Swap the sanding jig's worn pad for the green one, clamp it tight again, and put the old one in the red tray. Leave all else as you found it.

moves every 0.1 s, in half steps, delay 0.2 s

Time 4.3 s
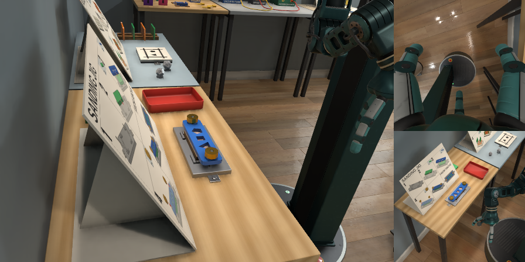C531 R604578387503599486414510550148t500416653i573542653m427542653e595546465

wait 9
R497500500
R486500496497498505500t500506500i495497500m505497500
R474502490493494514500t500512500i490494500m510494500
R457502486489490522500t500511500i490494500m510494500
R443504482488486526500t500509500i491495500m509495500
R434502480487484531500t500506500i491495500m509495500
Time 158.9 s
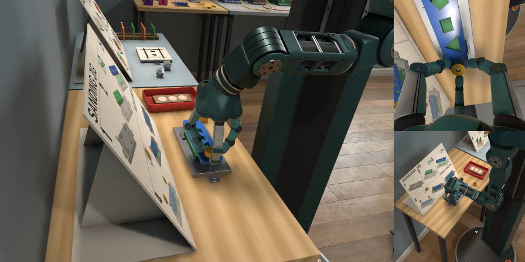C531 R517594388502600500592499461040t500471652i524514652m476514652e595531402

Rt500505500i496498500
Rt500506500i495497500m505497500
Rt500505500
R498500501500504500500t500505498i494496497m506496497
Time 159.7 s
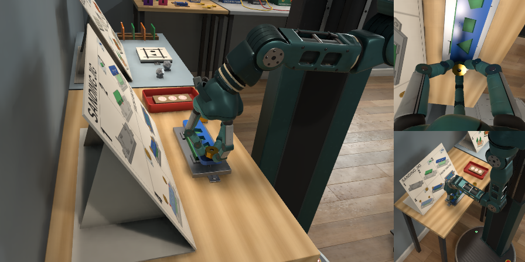C531 R517594388500600500600500491024t500479652i517510652m483510651e598530403

R503498500502606499500t500522488i472484480m525486483
R503498500502610499500t500524486i469482477m528484480
R503498500500610500500t500526485i468481476m529483478
R503498500500610500500
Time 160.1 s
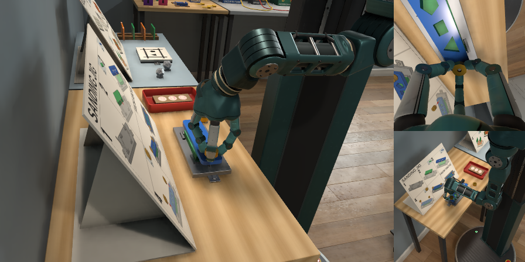C531 R517594388500600500572500431022t500480651i517510651m484509651e591531401

R503498500500600497500t500518491i476486485m522488487
R503498500500564497500t500505498i492496497m507496497
Rt500499500i501500500m499500500
R504498499t500499500
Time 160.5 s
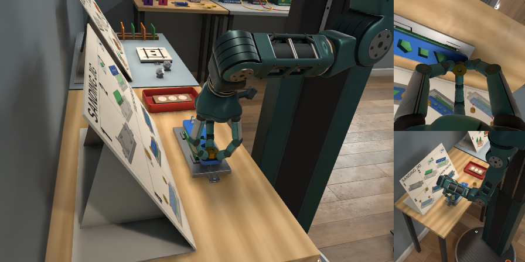C531 R516594388499600500504500400022t500480651i517510651m484509651e579530396

R504498499500488500500t500499500i501501500m499501500
R502500499500450500500t500498499i502501499m499501499
R502500499500410500500t500494500i506503500m495503500
R502500499500392500500t500492500i506504500m493504500
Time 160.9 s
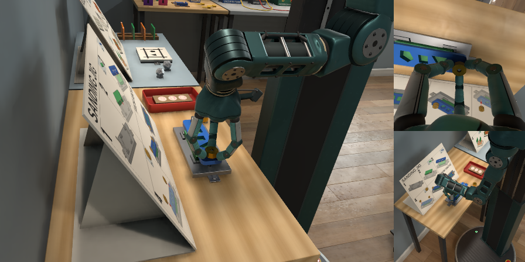C531 R517593388500600500495500400027t500478652i519511652m481511652e577529395

R503498500500388500500t500494501i505503501
R500498500498388501500i503502501m497502501
R498500501500390503500
R498500501498396504500
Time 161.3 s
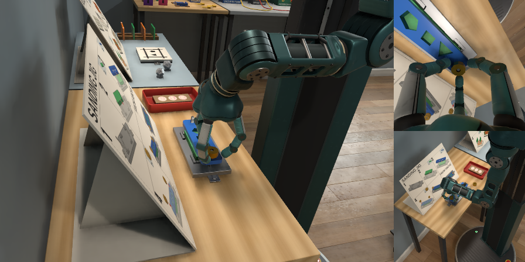C531 R517594388501600500560499420041t500471652i524514652m475514652e588531399

R498498501500402503500t500501500i499499500
R498498501500432503500t500507500i494496500m506497500
R497498500500468503500t500507500
R500500500498492501500t500514495i482490492m518490492
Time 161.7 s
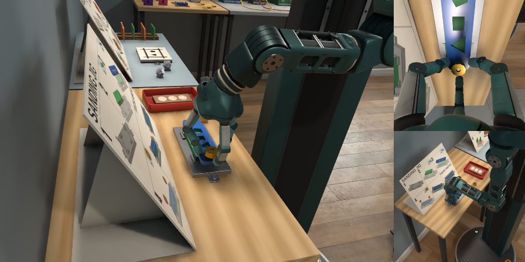C531 R517594388501600500599499483043t500470652i525515652m474515652e597530402

Rt500502500i498499500m502499500
R500500500498504501500i500500501m501500500
R500498500500508500500t500515494i481489490m517490491
R500500500500534500500t500530482i464479471m535480473
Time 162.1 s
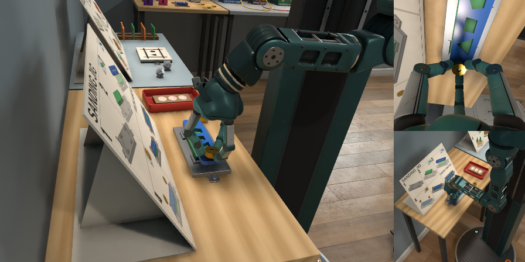C531 R517594388500600500600500497025t500478651i518510651m483510650e599530402

R500500500500568500500t500532479i462478467m537479469
R500500500500592500500t500530481i464479470m534480472
R501500502502604499500t500530481i463479468m534480471
R501500502500608500500t500531480i462478466m536479469
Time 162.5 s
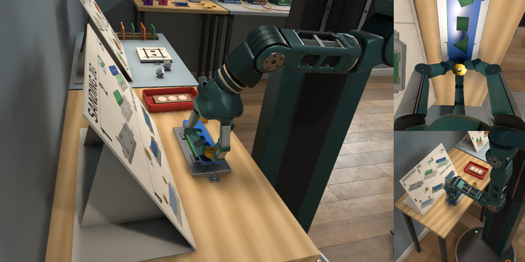C531 R517594388500600500596500473021t500480651i517510651m484509650e597530403

R503500500500610500500
R503498500499610498500
R503500500500610497500
R503498500500586497500t500517492i478487487m520488488
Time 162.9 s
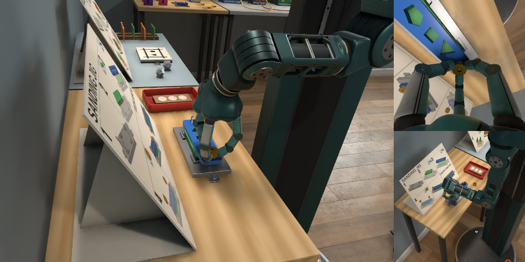C531 R517594388499600500551500414021t500480651i517510651m484509650e587531399

R503498500502546499500t500499500i499500500m501500500
Ri501500500m499500500
Rt500499500i501500500m499501500
R503500500499474498500t500499499i501501499m499500499
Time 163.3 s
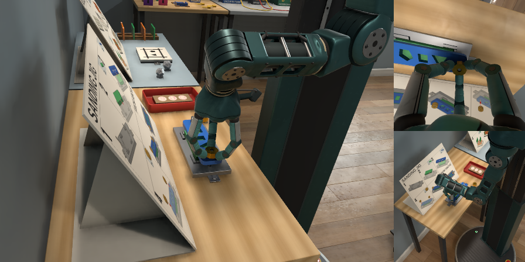C531 R516594388500600500494500400023t500480651i517510652m484509651e577529395

R502500499499432498500t500498499i502501499m499500499
R502500499500400500500t500493500i507504500m494503500
R500500500500390503500t500493501m492504501
R500498500500388503500t500495502m494504502
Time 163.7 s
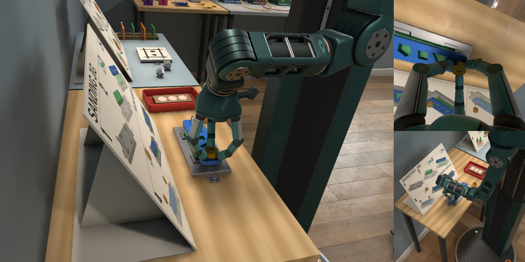C531 R517594388501600499514499401028t500477651i519511651m481511651e580530396

R500498500500388503500i503501501
R500498500500392503500
R498498501500398503500
R497498500500412503500t500504500i497498500m503498500
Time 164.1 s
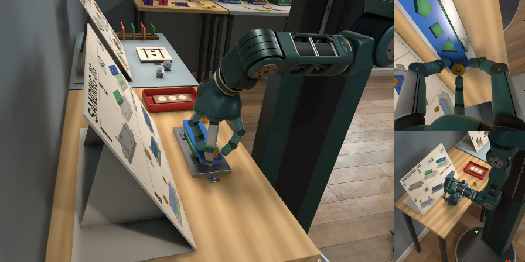C531 R517594388501600500580499440043t500470652i525515652m474515652e592531401

R496498501498448504500t500509500i492496500m508495500
R498500501498480501500t500502499i497498499m503498499
Rt500514495i483490492m518490492
Rt500503500i498499500m502499500
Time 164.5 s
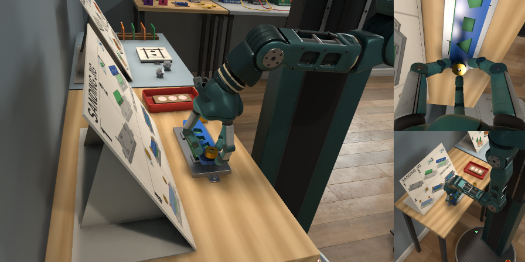C531 R517594388500600500600500495037t500474653i523513652m476514653e598530402

Rt500497501i502501502m498501502
Rt500512494i485491492m516491491
R500500500500510500500t500527484i467481475m534481474
R500500500500544500500t500538474i457475459m543475458
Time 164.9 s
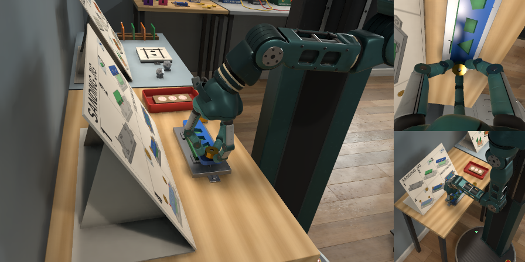C531 R517594388501600500600499497028t500477652i519511652m481511652e598530402

R500498500500576500500m541476460
R501498502500596500500m541477461
R503498500500606500500t500535476
R503498500500610500500
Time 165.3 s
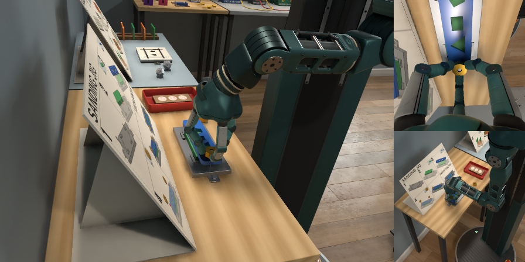C531 R517594388500600500592499461021t500481650i517510650m485509650e596531402

R503498500502612499500
R503498500500612497500
R503498500500608497500t500531481i462478468m536479469
R504498499500576500500t500514493i482489490m518490490
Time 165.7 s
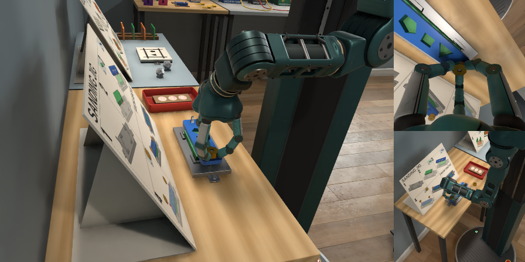C531 R516594388500600500537500407021t500481650i517510650m485509650e586531399

R504498499500536500500t500499500i500500501m500500501
Rt500499500i501500500m499500500
R504500499499496498500t500499499i501501499m499500499
R503500500500460497500t500499499i501501499m500500499
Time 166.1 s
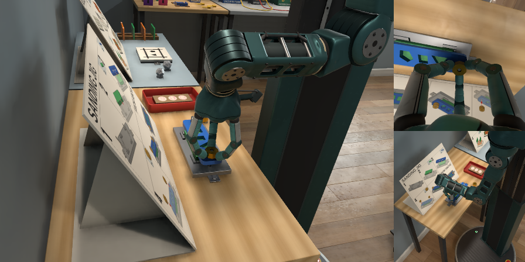C531 R516594388499600500492500400024t500479651i518510651m483510651e577529395

R502500499500418500500t500496500i504502500m497502499
R502500499500394500500t500493501i506503501m494503500
R503498500501388502500t500494502i506503502m493504501
R501498502500388503500
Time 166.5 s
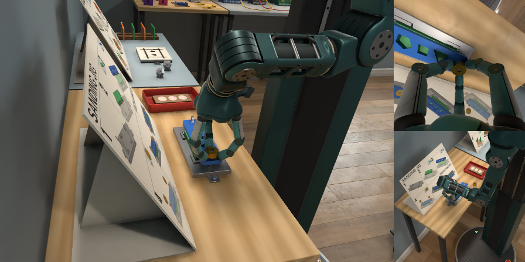C531 R517594388501600500529500404030t500476650i520512651m480511651e581530396

R500500500498388501500t500498501
R497500500498394501500i501501500m499501501
R498498501500400503500
R498498501498422504500t500505500i495497500m503498500
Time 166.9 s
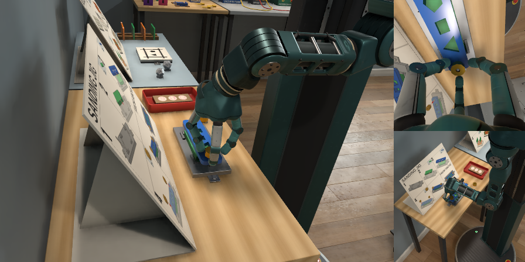C531 R517594388502600500589498454042t500470652i525514652m474515652e593531401

R497498500498458504500t500511500i491495500m509495500
Rt500504499i494497498m506497498
Rt500517492i478488488m523487488
R500500500500502500500t500499500i501500500m502499500
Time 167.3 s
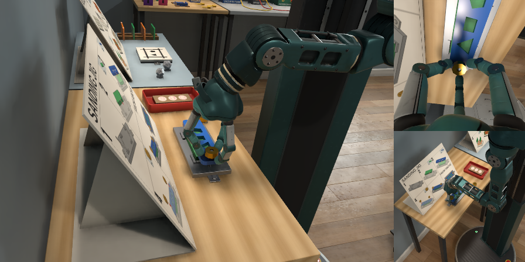C531 R517594388500600500600500497030t500477652i520512652m479512652e598530402

R498498501500504500500t500501500i497498499m501499500
R500498500500524500500t500516492i479488487m519489489
R500500500500560500500t500531481i463478469m536479471
R500500500500586500500t500536475i458476460m541477461
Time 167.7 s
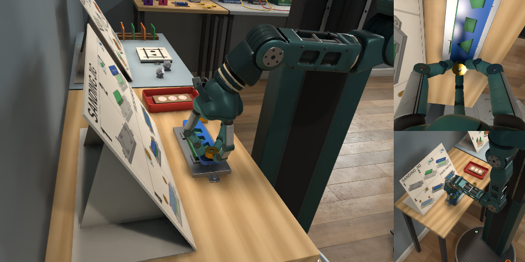C531 R517594388500600500600500494026t500478651i518510651m482510651e599530402

R501500502502602499500m539477462
R501500502502608499500
R503498500500610500500t500534477m539478463
R503498500500610500500
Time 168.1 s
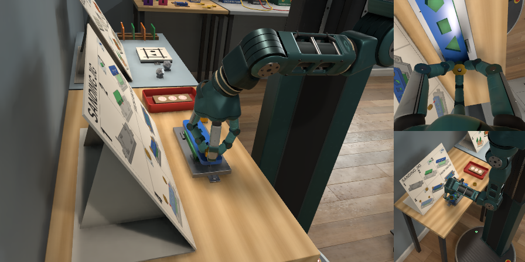C531 R517594388500600500577500437021t500481650i517510650m485509650e593531402

R503500500500610497500
R503498500500596497500t500523487i469482478m528484479
R504498499502558499500t500506498i492495497m508496497
R504498499502522499500t500499500i500500501m500500501
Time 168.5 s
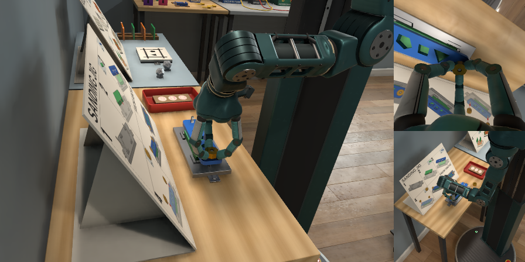C531 R516594388500600500510500400021t500481650i517510650m485509650e581530397

Rt500499500i501500500m499500500
R503502500499484498500t500499499i501501499m499500499
R503502500499444498500t500499499i502501499m499500499
R503500500500408500500t500495500i505503500m495503500
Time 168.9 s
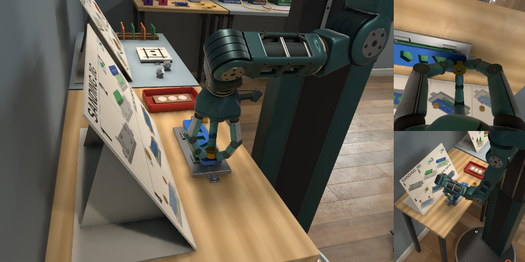C531 R517594388500600500493500400026t500478651i518511651m482510651e576529395

R503500500498390501500t500492501i506504501m493504501
R502500499498386501500t500494502
R500498500500388503500i503502501m496502501
R498498501500390503500i502501501m498501501
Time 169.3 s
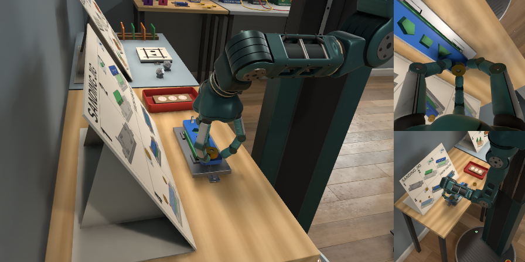C531 R517594388501600499554499416038t500472651i523513651m477513651e585531398

R498498501500394503500
R497498500498404504500t500501501i499500501m501500501
R497498500498436504500t500507500i494497500m506497500
R497498500500472503500t500506500i496498500m504497500
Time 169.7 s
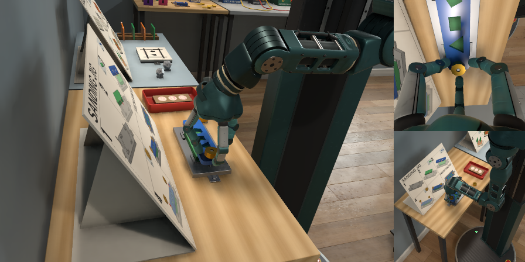C531 R517594388502600500597498477043t500470652i526515652m474515652e596531402

Rt500510497i487493495m513492495
R498500501t500501500i499499500m501499500
R498500501498504501500t500501501i497499501m503498501
R500500500500510500500t500508497i491495496m509495496
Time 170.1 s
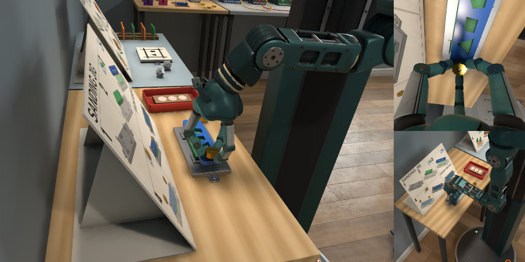C531 R517594388501600500600499497026t500478651i518511651m482510651e598530402

R503500500500538500500t500524488i471483481m528484481
R502500499500570500500t500529482i465480472m534480472
R500500500500594500500t500524486i471483478m528484479
R501498502502606499500t500526484i468482475m530483477
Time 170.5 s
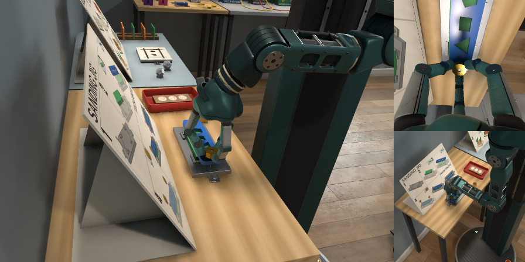C531 R517594388500600500598500479022t500480651i517510651m484509651e598530403

R503498500502610499500t500528483i465480472m533481474
R503498500502610499500t500530480i463479468m535480469
R503498500500610500500
R503498500499608498500t500529482i465479471m534480472
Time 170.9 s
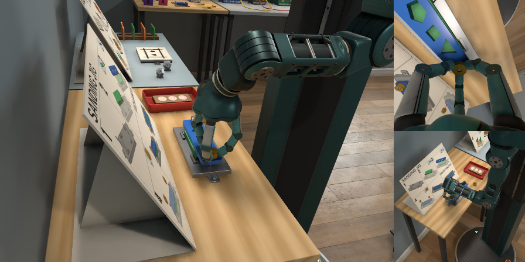C531 R516594388500600500557500418021t500481651i517510651m484509650e589531400

R504498499500582497500t500515493i481489489m518490489
R504498499500542497500t500499500i499500500m500500501
Rt500499500i501500500m499500500
R504498499500498500500t500499500i501501500m499500500
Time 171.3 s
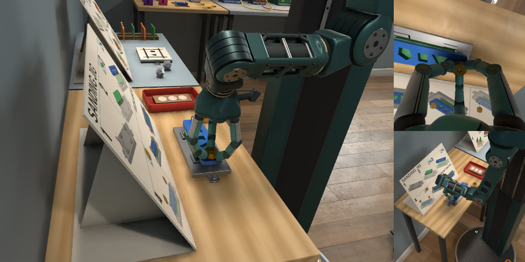C531 R516594388500600500495500400022t500480651i517510651m484509650e578530395

R503500500500470500500t500499499i501501499m499500499
R502500499500428500500t500498499i502501499m499501499
R502500499500398500500t500493501i506503501m494503500
R502500499500388500500m492504501
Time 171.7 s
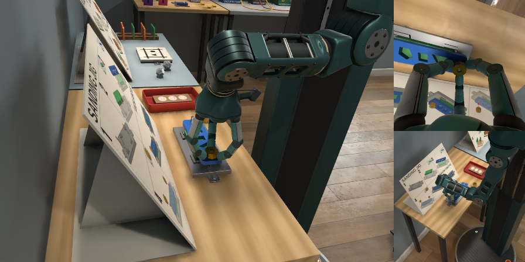C531 R517594388500600500506500400028t500478651i519511651m481511651e578530395

R500500500498386501500i505503501m494503501
R500498500498388501500t500498501i503502501m497502501
R500498500500392503500
R498498501500400503500t500499500
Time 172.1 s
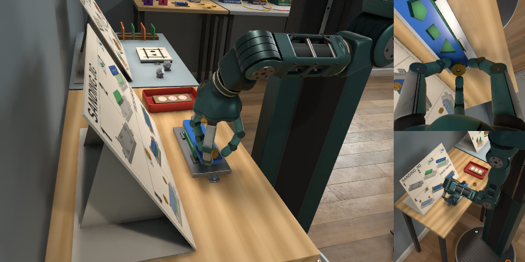C531 R517594388501600500575499434041t500471652i525514652m475515652e589531400

R498498501498416504500t500504500i497498500m502499500
R498498501498450504500t500509500i492495500m507496500
R498500501500480503500t500502499i497498499m502499499
Rt500513494i482490491m518490492
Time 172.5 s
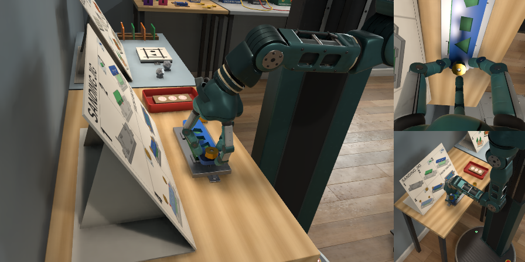C531 R517594388501600500600499493040t500472652i524514652m475515652e598530402

Rt500527485i467481477m533481478
Rt500536477i459476464m541476465
R500498500t500529483i466480473m533481475
Rt500525486i467481476m530483479
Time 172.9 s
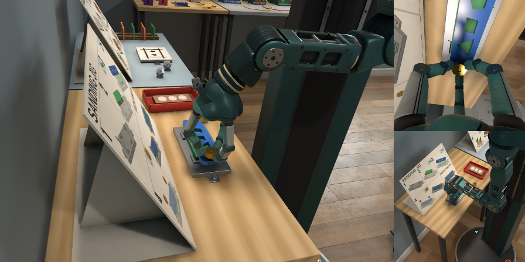C531 R517594388500600500600500497022t500480650i517510650m484509649e599530402

Rt500526485i467481475m530483478
R501496502t500527484i466480473m531482476
Rt500528483i464479471m533481474
Rt500532480i461477466m537479469
Rt500534477i459476461m539478465
Rt500534476i458476460m539478464
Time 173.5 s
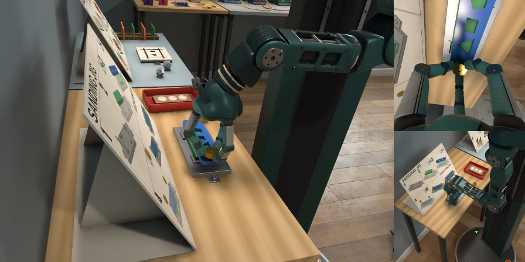C531 R517594388500600500600500497021t500481650i517510650m484509649e599530402

Rm539478464
R503496503500526500500m539478464
R503496503500562500500
R503498503500588500500
R504498502500604500500
R504498502500610500500
